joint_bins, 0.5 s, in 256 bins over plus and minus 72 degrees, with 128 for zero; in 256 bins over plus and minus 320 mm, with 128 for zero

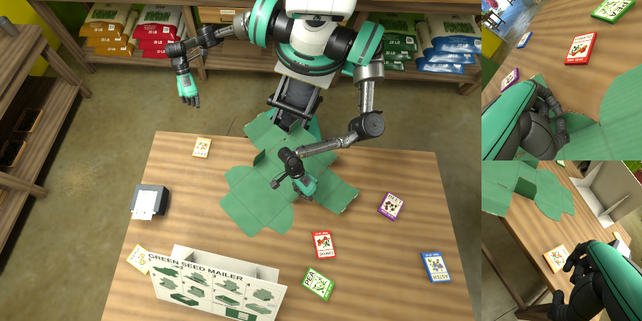R joints 24 61 12 113 86 -90 -24, 466 -343 934, -1 -1 -100, 71 71 -1, 18, tips 17 24 106, 17 70 108, 6 43 74, -10 40 66, -21 39 60. L joints 80 27 -67 77 34 -115 113, 615 223 832, 0 1 -100, -20 -98 -1, 0, tips 17 -42 106, 19 -55 108, 6 -45 63, -10 -43 56, -22 -42 51. Torso joints 180. Base. Camera 947 162 1778, -34 -22 -91, -46 89 -4

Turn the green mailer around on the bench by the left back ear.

128 128 128 128 128 128 128 48 128 128 128 128 128 128 128 128 128 128 128 128 128 128 128 145 116 106 97 155 128 157 0 128 128 128 128 128 128 128 128 128 128 128 128 128 128 128 128 128 128 128
